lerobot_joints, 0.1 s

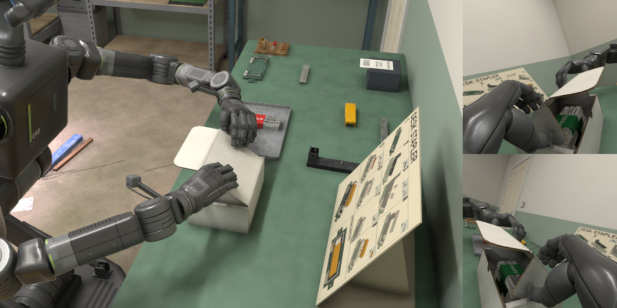R joints 69 50 -58 92 134 -34 -43, 576 -94 114, 11 73 -67, 53 53 66, 46, tips 15 16 124, 21 78 125, 3 77 125, -12 78 122, -27 79 109. L joints 69 47 -56 93 128 -34 -39, 577 85 115, 11 -73 -67, -53 53 -66, 47, tips 15 -15 124, 21 -78 126, 4 -77 125, -12 -78 122, -28 -80 110. Torso joints 171. Base. Camera 819 -1027 845, -18 81 -56, 98 22 1
{"right_j1.pos": 69.3, "right_j2.pos": 49.8, "right_j3.pos": -57.9, "right_j4.pos": 92.3, "right_j5.pos": 133.7, "right_j6.pos": -33.9, "right_j7.pos": -43.2, "right_grip.pos": 48, "right_thumb_x.pos": 15.4, "right_thumb_y.pos": 16.1, "right_thumb_z.pos": 124.1, "right_index_x.pos": 21.2, "right_index_y.pos": 77.6, "right_index_z.pos": 125.1, "right_middle_x.pos": 3.4, "right_middle_y.pos": 77.1, "right_middle_z.pos": 125.0, "right_ring_x.pos": -12.2, "right_ring_y.pos": 78.2, "right_ring_z.pos": 122.0, "right_little_x.pos": -27.2, "right_little_y.pos": 79.5, "right_little_z.pos": 108.8, "left_j1.pos": 68.8, "left_j2.pos": 47.2, "left_j3.pos": -56.3, "left_j4.pos": 92.7, "left_j5.pos": 128.1, "left_j6.pos": -33.7, "left_j7.pos": -38.9, "left_grip.pos": 49, "left_thumb_x.pos": 15.5, "left_thumb_y.pos": -15.5, "left_thumb_z.pos": 124.5, "left_index_x.pos": 21.4, "left_index_y.pos": -77.6, "left_index_z.pos": 125.6, "left_middle_x.pos": 4.2, "left_middle_y.pos": -77.0, "left_middle_z.pos": 125.2, "left_ring_x.pos": -12.4, "left_ring_y.pos": -78.0, "left_ring_z.pos": 121.6, "left_little_x.pos": -27.7, "left_little_y.pos": -79.7, "left_little_z.pos": 109.6, "t1.pos": 171.2, "forward.pos": 0.0, "left.pos": 0.0, "turn_left.pos": 0.0}

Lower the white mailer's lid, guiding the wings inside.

{"right_j1.pos": 69.8, "right_j2.pos": 50.1, "right_j3.pos": -58.4, "right_j4.pos": 92.4, "right_j5.pos": 133.7, "right_j6.pos": -33.6, "right_j7.pos": -41.9, "right_grip.pos": 50, "right_thumb_x.pos": 15.4, "right_thumb_y.pos": 12.5, "right_thumb_z.pos": 124.6, "right_index_x.pos": 21.1, "right_index_y.pos": 80.4, "right_index_z.pos": 125.0, "right_middle_x.pos": 4.0, "right_middle_y.pos": 80.1, "right_middle_z.pos": 125.0, "right_ring_x.pos": -12.2, "right_ring_y.pos": 81.2, "right_ring_z.pos": 122.0, "right_little_x.pos": -27.2, "right_little_y.pos": 83.0, "right_little_z.pos": 108.8, "left_j1.pos": 68.8, "left_j2.pos": 47.2, "left_j3.pos": -56.3, "left_j4.pos": 92.7, "left_j5.pos": 128.1, "left_j6.pos": -33.6, "left_j7.pos": -38.9, "left_grip.pos": 48, "left_thumb_x.pos": 15.5, "left_thumb_y.pos": -15.9, "left_thumb_z.pos": 125.0, "left_index_x.pos": 21.4, "left_index_y.pos": -77.3, "left_index_z.pos": 125.5, "left_middle_x.pos": 4.3, "left_middle_y.pos": -76.8, "left_middle_z.pos": 125.1, "left_ring_x.pos": -12.4, "left_ring_y.pos": -78.1, "left_ring_z.pos": 121.6, "left_little_x.pos": -27.7, "left_little_y.pos": -79.8, "left_little_z.pos": 109.6, "t1.pos": 171.1, "forward.pos": 0.0, "left.pos": -0.1, "turn_left.pos": 0.0}
